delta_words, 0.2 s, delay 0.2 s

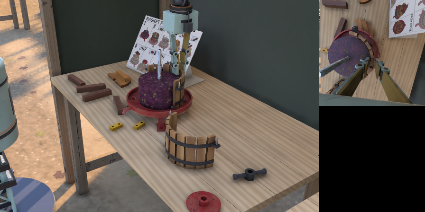R 84 584 1436, 0 100 0, 84 0 55, 22. Camera 1531, 0 47 88, 100 0 0

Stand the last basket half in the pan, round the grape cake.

R left 1 up 40 near 15 open 7
